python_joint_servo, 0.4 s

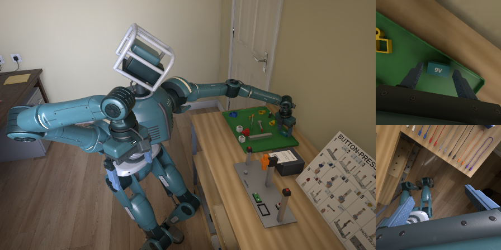R joints 2 132 25 99 -43 104 -156, 328 -351 437, 0 0 -100, 0 -100 0, 110. L joints 76 61 -90 42 -93 70 47, 498 640 30, 8 16 -98, 90 -43 0, 65. Torso joints 349. Base. Camera 748 -670 916, -49 67 -56, 82 57 -4
right.servo_j([0.037, 2.298, 0.440, 1.724, -0.750, 1.820, -2.722])
right.gripper.move(0.110)
left.servo_j([1.328, 1.062, -1.577, 0.728, -1.615, 1.214, 0.817])
left.gripper.move(0.065)
torso.move(0.349)
base.move(0.000, 0.000, 0.000)

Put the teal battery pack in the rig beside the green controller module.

left.servo_j([1.319, 1.054, -1.576, 0.715, -1.611, 1.207, 0.810])
left.gripper.move(0.025)
